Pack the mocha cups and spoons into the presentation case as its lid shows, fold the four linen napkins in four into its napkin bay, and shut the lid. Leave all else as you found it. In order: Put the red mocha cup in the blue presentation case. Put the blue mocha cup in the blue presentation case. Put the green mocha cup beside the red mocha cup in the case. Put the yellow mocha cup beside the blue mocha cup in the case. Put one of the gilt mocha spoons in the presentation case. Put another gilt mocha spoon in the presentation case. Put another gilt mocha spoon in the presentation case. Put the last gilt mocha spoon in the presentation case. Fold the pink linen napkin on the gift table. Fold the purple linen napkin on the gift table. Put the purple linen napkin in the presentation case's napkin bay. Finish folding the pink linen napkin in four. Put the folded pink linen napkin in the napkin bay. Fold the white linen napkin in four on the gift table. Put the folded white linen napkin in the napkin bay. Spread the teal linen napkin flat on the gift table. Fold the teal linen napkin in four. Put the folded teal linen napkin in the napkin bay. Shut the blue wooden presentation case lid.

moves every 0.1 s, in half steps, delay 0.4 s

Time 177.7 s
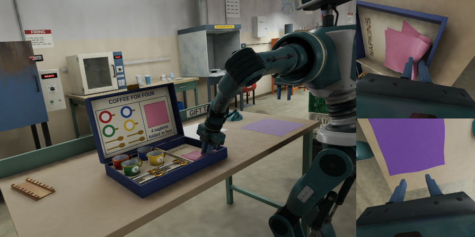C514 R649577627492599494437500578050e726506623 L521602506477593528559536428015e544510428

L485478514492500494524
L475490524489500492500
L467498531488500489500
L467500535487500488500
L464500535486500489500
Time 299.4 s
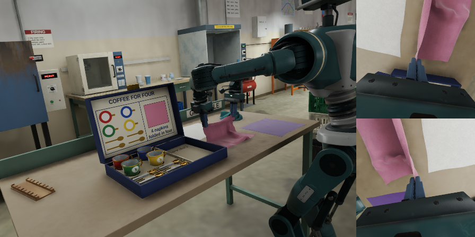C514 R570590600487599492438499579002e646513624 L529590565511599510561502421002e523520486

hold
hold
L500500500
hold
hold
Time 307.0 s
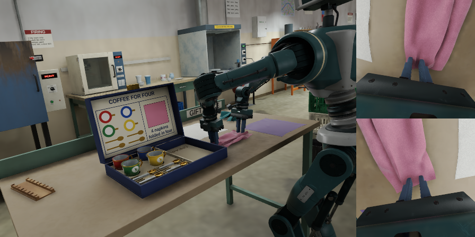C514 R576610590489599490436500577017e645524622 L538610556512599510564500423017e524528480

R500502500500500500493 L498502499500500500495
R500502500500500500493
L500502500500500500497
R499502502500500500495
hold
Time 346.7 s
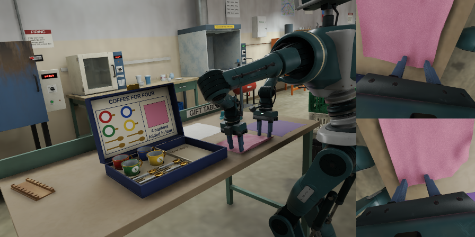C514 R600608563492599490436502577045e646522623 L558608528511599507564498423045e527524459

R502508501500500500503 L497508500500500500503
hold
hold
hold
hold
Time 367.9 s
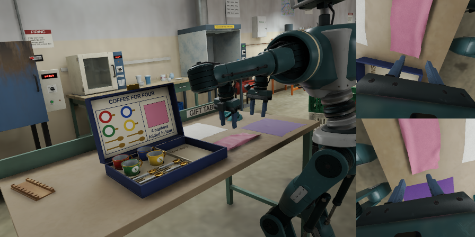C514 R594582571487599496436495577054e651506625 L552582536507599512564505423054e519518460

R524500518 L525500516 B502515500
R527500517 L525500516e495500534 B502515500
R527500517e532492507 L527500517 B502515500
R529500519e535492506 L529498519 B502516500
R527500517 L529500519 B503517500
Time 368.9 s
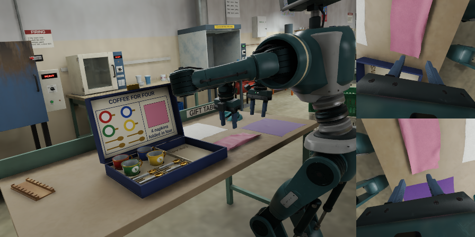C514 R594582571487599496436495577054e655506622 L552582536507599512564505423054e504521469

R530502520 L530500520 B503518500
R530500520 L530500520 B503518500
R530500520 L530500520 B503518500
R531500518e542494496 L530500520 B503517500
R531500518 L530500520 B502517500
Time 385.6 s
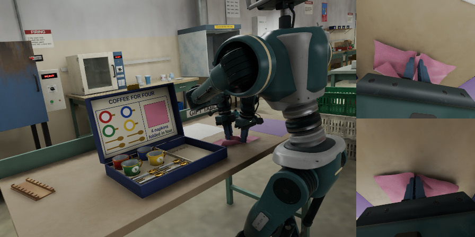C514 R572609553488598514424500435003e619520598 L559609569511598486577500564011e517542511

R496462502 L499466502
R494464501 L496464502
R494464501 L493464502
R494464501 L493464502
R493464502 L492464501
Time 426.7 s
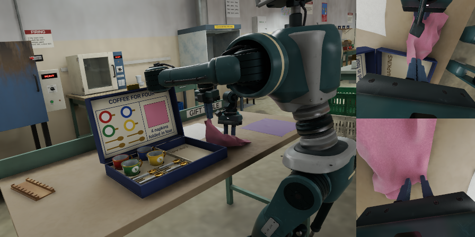C514 R556610562491599488422501562025e624520590 L532572540508599506564500423001e483516476

R502508501500500500493
R502508501500500500493
hold
hold
hold
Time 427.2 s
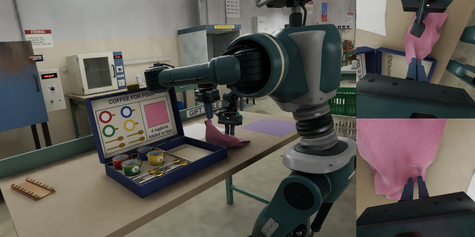C514 R556610562491599488422500562008e625520590 L532572540508599506564500423001e483516476

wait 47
R504502501
R506494502498504499500
R510480507500508500495 L500500503
R510464510500510500500 L503500502
R513458512500510500500 L503500502
R514460511500510500500 L503500502
R508476506
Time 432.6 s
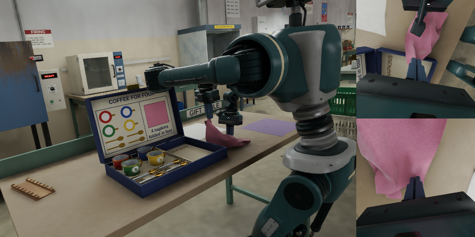C514 R557609563491599488422501563002e625520590 L532572540508599506564500423001e483516476

R503492502
hold
R500500500500500500538
R498502499
R497504498501500498500 L500500500501500498500
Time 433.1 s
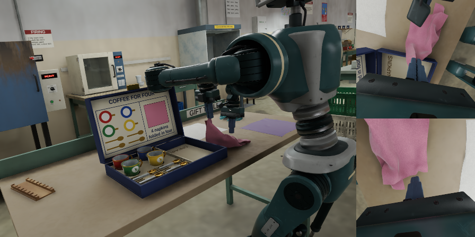C514 R560600565490599489428500569000e631515591 L533572541508599506564500423001e483516477

R492510497505500496500 L500500500504500495500
R490512497508500493500 L500500500506500492500
R488514496508502493500 L500500500509500492500
R489516494508502493500 L498502499509500492500
R492520494506500495500
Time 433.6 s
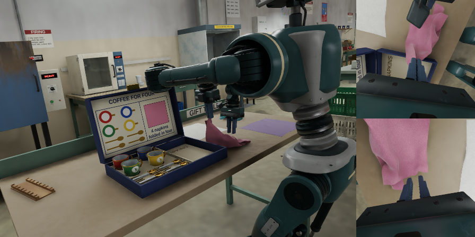C514 R559601565491599490428500569021e631516591 L533572541509599507563500423001e483516477

R492520494 L500500500502498497500
R494520495
R494518498 L500500500500500500500
R497518498
R498516499
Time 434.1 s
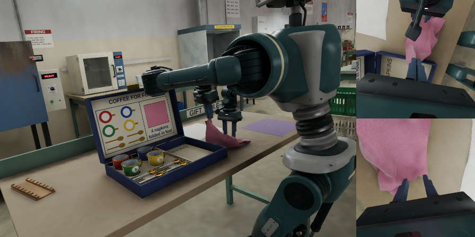C514 R557605564496600496428500569038e623517590 L533572540515598512563500423001e481518472

R500512500
R500506500
hold
R500506500
hold
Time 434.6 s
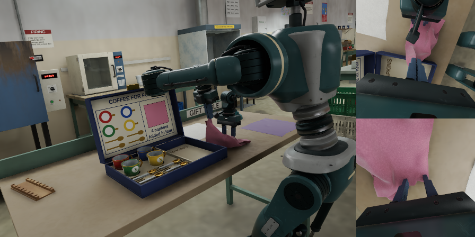C514 R556610563496600496428500569038e620520589 L533572541515598513564500423001e481518472

hold
R500504500500500500490
R500504500500500500490
R502504501500500500490
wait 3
R500504500500500500490
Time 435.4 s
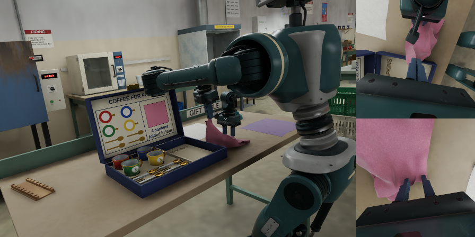C514 R556610563496600496428500569028e620520589 L533572540515598513564500423001e481518472

R500504500500500500490
R502504501500500500496
hold
hold
hold
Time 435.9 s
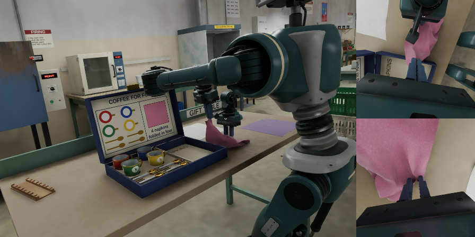C514 R556610563496600496428500569016e620520589 L533572540515598513564500423001e481518472

R502504501500502500493
R502504501500502500493
R500504500500500500500
R500504500500500500495
hold
hold
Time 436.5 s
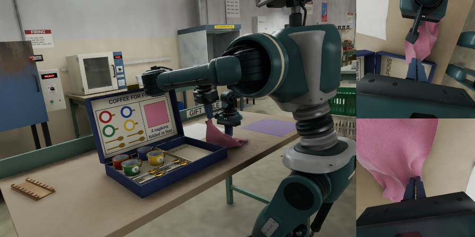C514 R556610563496600496428500570003e620520589 L533572540515598513564500423001e481518472

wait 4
R503498502499500502500
R506488505 L500498503
R510472507498502503500 L500496503
R514460508496504505500 L502494501
R519454511494504505500 L503494500
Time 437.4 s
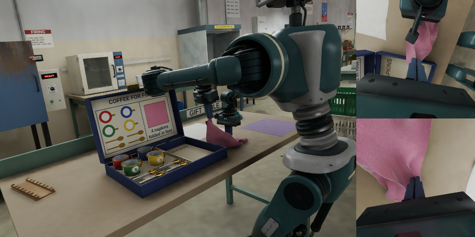C514 R556610563496600496428500570002e620520589 L533572540515598513564500423001e481518472

R519452514495502504500 L504494501
R523452517 L505492504
R525456516 L505492504
R528458516e540472502 L508492503
R528456516e540472500 L508492503e502500504
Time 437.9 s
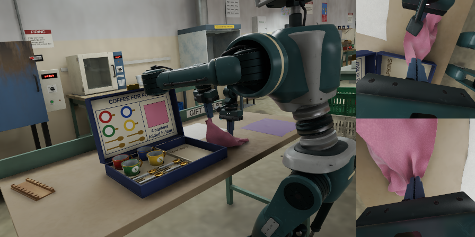C514 R559602565492599493430500571002e628517590 L533571541515598513564500423001e481518472

R530456517e541476498 L508492503e504496508
R530458517e540480497 L508494503
R529458519 L509492504
R528456516499502502500 L510492503
R531458515 L513494502499500502500
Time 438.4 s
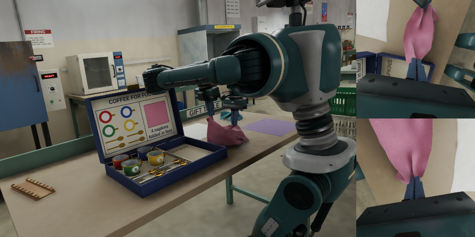C514 R565590569491599492430500571002e639510591 L535569542515598513564500423001e482517474

R533458512498504499500 L516492502498500503500
R535460513498506499500 L516494502496500505500
R534460511500506500500 L516494502496500505500
R534460511500506500500 L516494502
R534460508500506500500 L520492500496500502500
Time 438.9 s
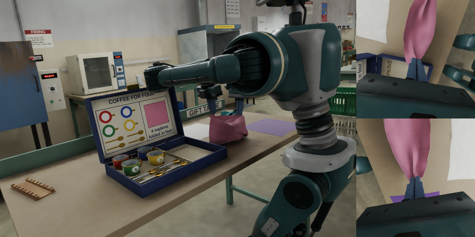C514 R573579574491599492431499572002e650505590 L537567542515598512564500423001e483515476

R532460504498506499500 L519486494496500502500
R531460495497504498500 L520478490496500502500
R528458486497502498500 L521470481496500499500
R527458477495500496500 L523462475494500498500
R526460472496500495500 L523458472495500496500
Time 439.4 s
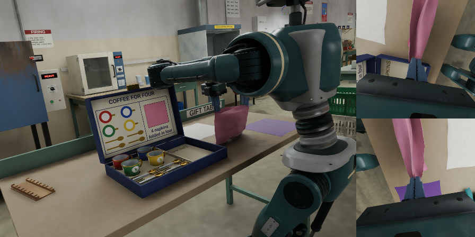C514 R582568577490599492435500576002e662503586 L542565543512599509564500423001e486514481

R524460471496500495500 L523458472494500495500
R523458472494500495500 L523460469494500495500
R523458472494500495500 L524460471495500496500
R524462471495500496500 L524462471495500496500
R527468467496500495500 L527468467494500495500
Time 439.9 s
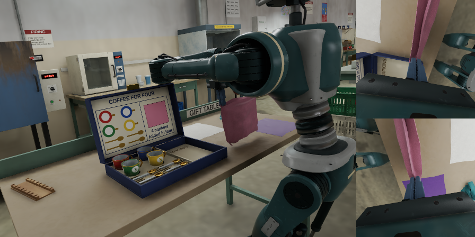C514 R589557573492599489436503577002e669501583 L548557538512599506563497423001e487509483

R531480465495500494500 L532480464494500495500
R533492462492500494500 L533492462494500495500
R534500461492500494500 L534500461492500494500
R531504461493500492500 L531502461492500494500
R524504471495500494500 L524502471494500495500
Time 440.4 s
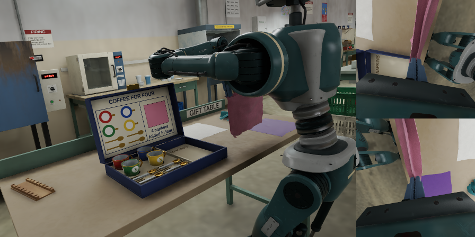C514 R596546565496599485436509576002e673500581 L554547530516599501563490423001e487505483

R516502482 L516502482
R509502492 L507502490
R502502497498500499500 L502502497498500499500
hold
hold
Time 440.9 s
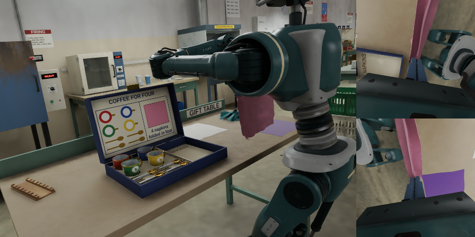C514 R604546555501598479437517576002e677501579 L562546520521598496563483424001e488505484

hold
hold
hold
hold
hold
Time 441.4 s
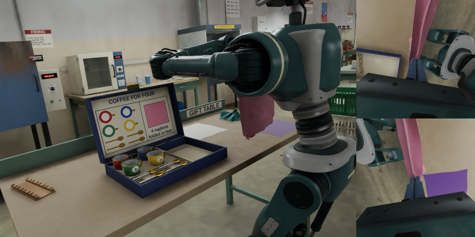C514 R605546554502598478437518576002e678502578 L563546519521598495563482424001e488506484

R500506500 L500506500
R500514500 L500514500
R500526500 L498526499
R500534503 L497536500
R497536508e501500498 L494538505
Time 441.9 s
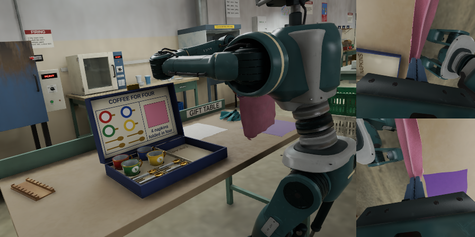C514 R605546554502598478437518576002e678502578 L563546519521598495563482424001e488506484

R490532513502500501500 L490532513
R483522523 L483522523502500501500
R477514531503502502500 L477514531503500502500
R474510535 L472510534503500502500
R473508537503500502500 L471508536502500504500
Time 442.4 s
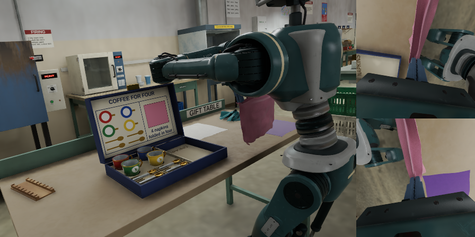C514 R605553554502597478437518575002e678503578 L563553520521598495563482424001e487510483

R473510537503500502500 L471510536502500504500
R474514535503500502500 L474514535503500502500
R475518534503500502500 L476518532503500502500
R476522532503500502500 L475522531
R476524532503500502500 L476524532503500502500
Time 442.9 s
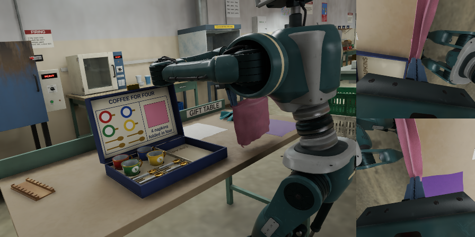C514 R599557562500598480437516576002e674502581 L557557527520598496563484424001e487512483

R479526532503500502500 L476526532
R479526532503500502500 L476526529503500502500
R477526531 L476526529
R477526531502500501500 L479526529
R479528529 L479528529502498501500
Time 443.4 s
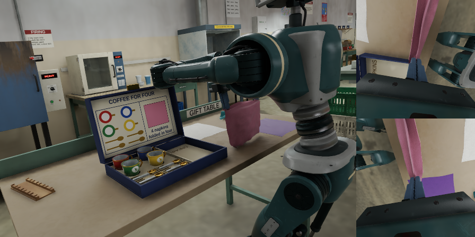C514 R592562571498598482437512576002e668503584 L550562536518598499563487423001e487514484

R480530527 L478530526
R480532527e476502509 L478532526
R480532527e474498508 L480532527
R480532527e474504508 L480532527
R480530527 L479532525
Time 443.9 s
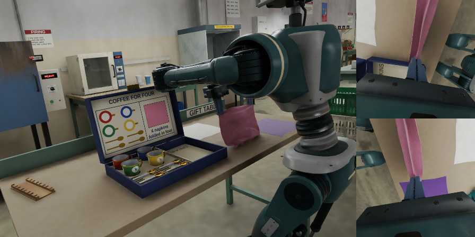C514 R586570579497599483436511576002e662504586 L544570544517599500564489423001e488518485

R481530526 L478530526
R483532527 L479532525
R481532529 L479532525
R481532526 L479532525
R481532526 L481534526
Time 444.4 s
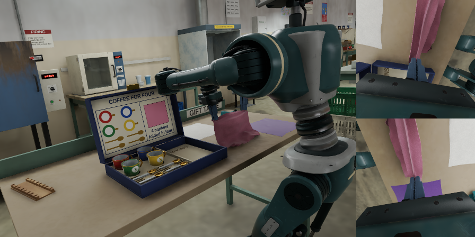C514 R581578586497599483436511576002e655506588 L539578551517599501564490424001e490521487

R481532526 L481534526
R481534526 L479532525
R481534526 L479532525
R482534524 L479534525
R482534524 L482534524
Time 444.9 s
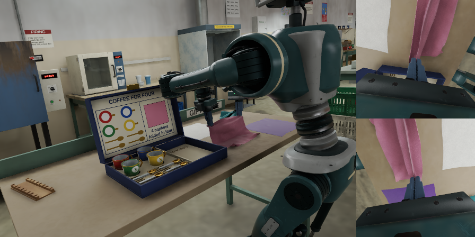C514 R576587593497599483436511576002e648509590 L534587558517599501564490424001e494525489

R482534524 L482534521
R483534523 L483534520
R485532521 L483532520
R491524516 L487524515
R494514511 L493516510
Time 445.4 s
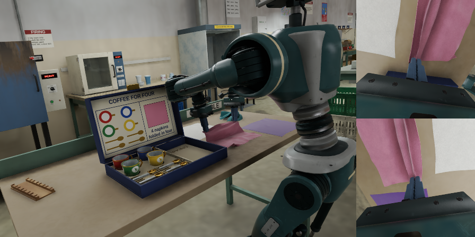C514 R571596599497599483436511576002e640514591 L529596565517599501564490424001e499529493

R498506506 L496508505
R499502502
hold
hold
hold
